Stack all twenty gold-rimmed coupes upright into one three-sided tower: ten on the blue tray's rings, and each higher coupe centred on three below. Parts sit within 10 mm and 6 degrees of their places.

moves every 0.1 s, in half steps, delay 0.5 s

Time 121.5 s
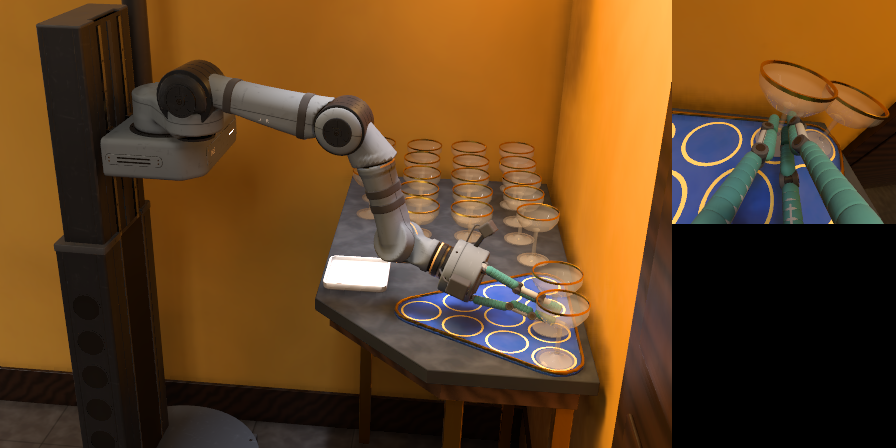C524 R596688576589528464504417445015e505615611

R500500500500500500500
hold
hold
hold
R500500500500500500510
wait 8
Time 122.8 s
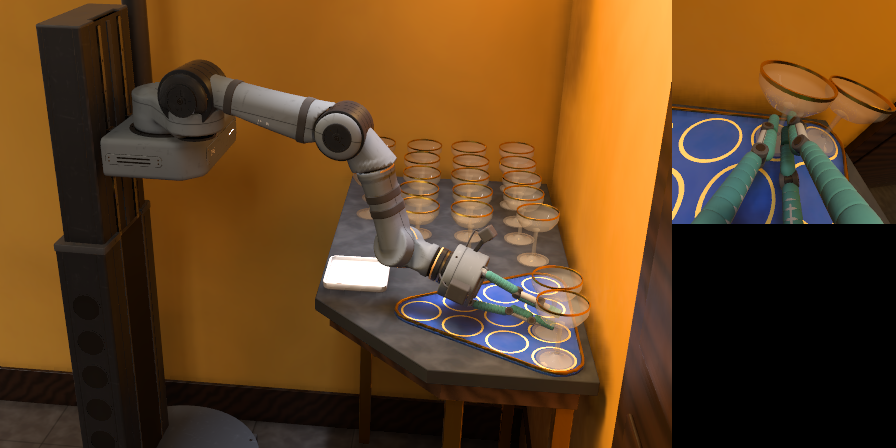C524 R596689576589527464503417445016e505616611

hold
R484498507
R466496514
R443490523
R426486528500502500500
R418484542500506500500
R415486554500510500500
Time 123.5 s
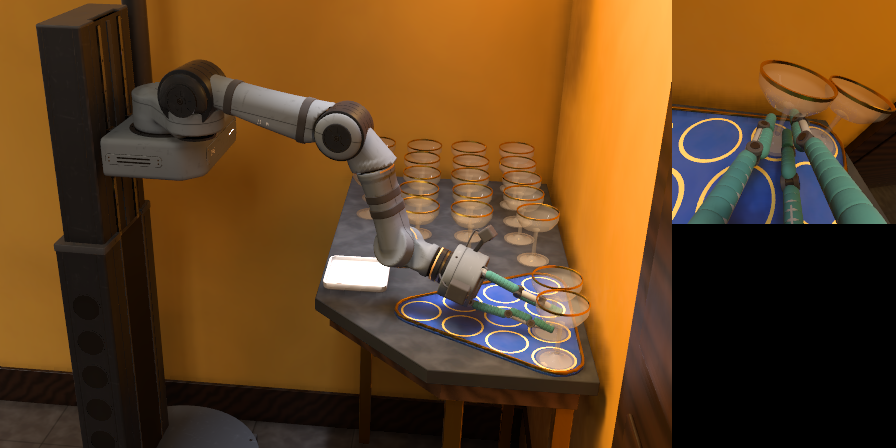C524 R595689577589528464504417445026e504615611

R415490562499514499500
R417492564499516499500
R418494568499518499500
R419496569499520499500
R421496571499520499500
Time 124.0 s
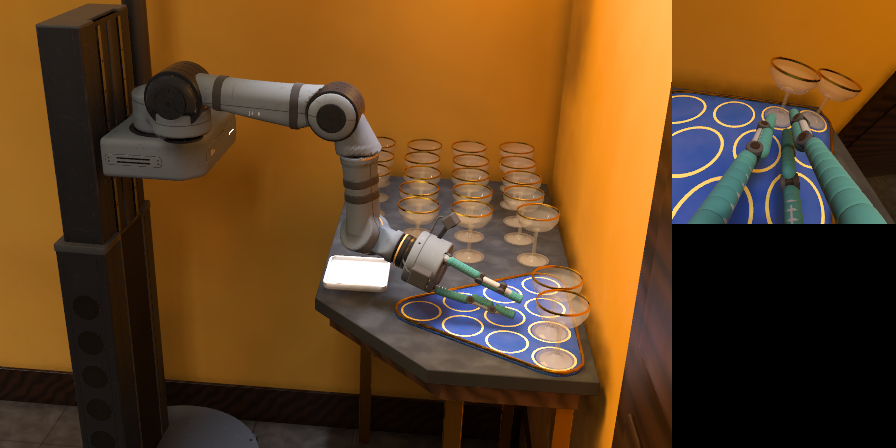C524 R576685587588528461502417444026e501606618

R421496571499520499500e456500617
R422496572499520499500e443498616
R424496573500520500500e448498617
R428498578500520500500
R429500582500520500500
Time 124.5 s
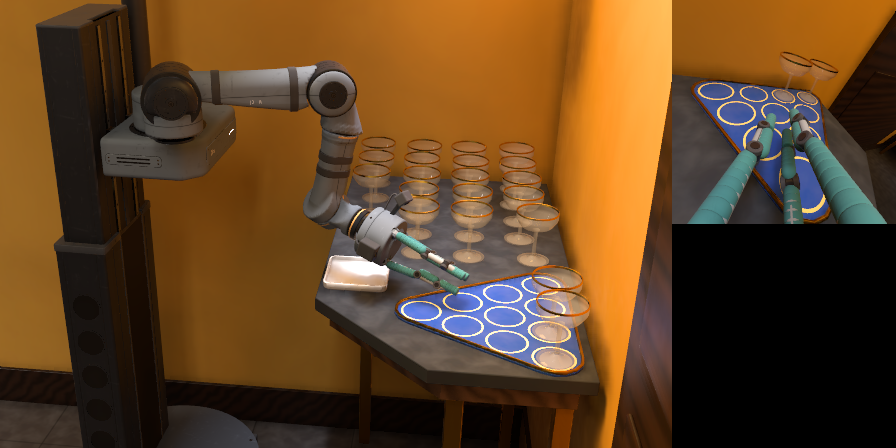C524 R553684605581528448493417445026e497604645

R431500583500518500500
R433500586500514500500
R439502589500512500500
R445504592499510501500
R450506595
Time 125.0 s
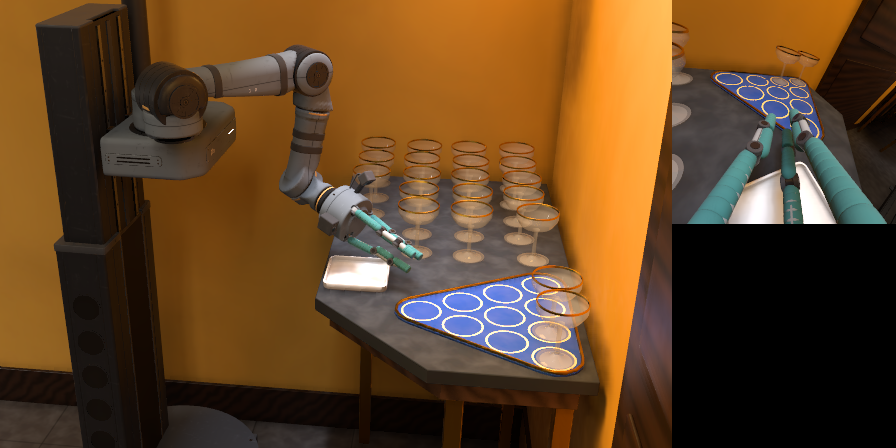C524 R533683626571528435484417447026e483604675

R450506598500502500500
R452508599500498500500e450508575
R455510599501496501500e452508579
R456512600501494501500
R456512600500490500500
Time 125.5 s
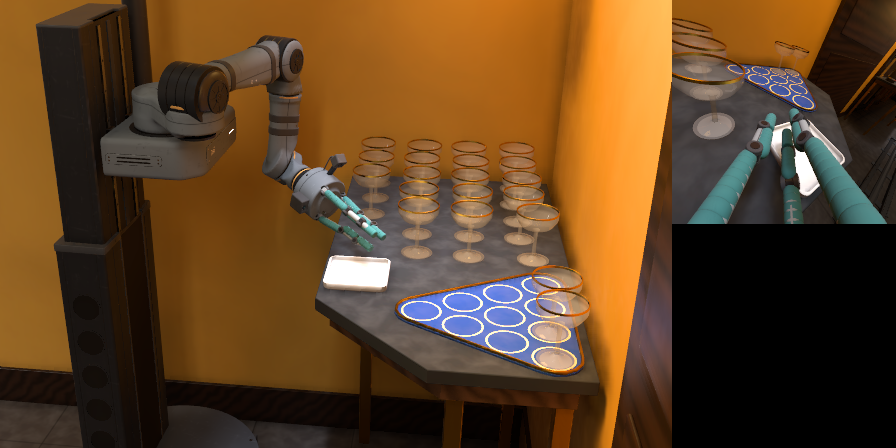C524 R517683650565527429479417449026e467604699

R458510599500488500500
R462508600500486500500e450508569
R472502602500484500500e459500569
R477496605500482500500e458494568
R487488600501484501500e475490557
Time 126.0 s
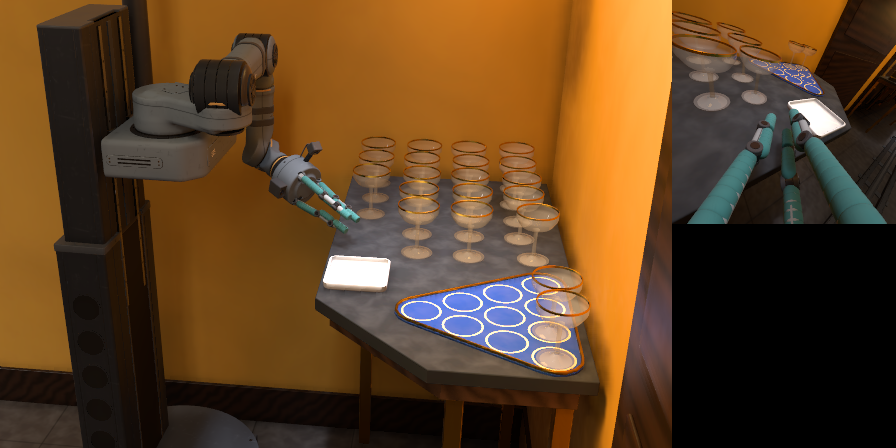C524 R505685676569527433482417448026e453607716

R499482598501484501500e484484538
R507478586500484500500
R511476571500486500500
R511480551500490500500
R510486535501494499500
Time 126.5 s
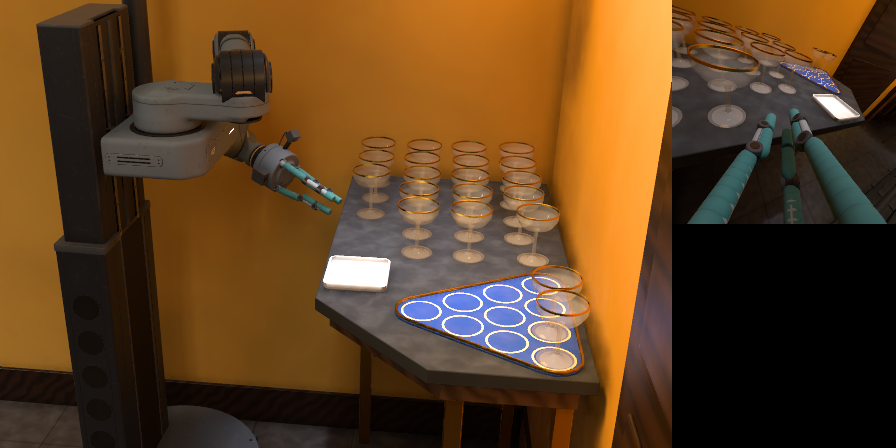C524 R498685703578527444490417446026e442607733

R506492517
R503498506500498500500
hold
hold
R513508493
